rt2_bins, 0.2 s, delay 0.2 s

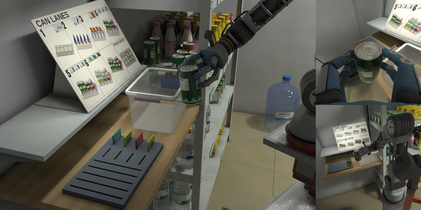R 672 -250 223, 91 -3 -41, -8 -99 -10, 57, tips 18 -37 146, 18 37 146, -18 36 146, -18 -37 146. Base. Camera 1387 407 600, -59 -68 -44, -75 66 -1

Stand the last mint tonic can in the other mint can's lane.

0 87 116 124 125 129 127 169 128 128 128 128 128 128 128 128 128 128 128 128 128 128 128
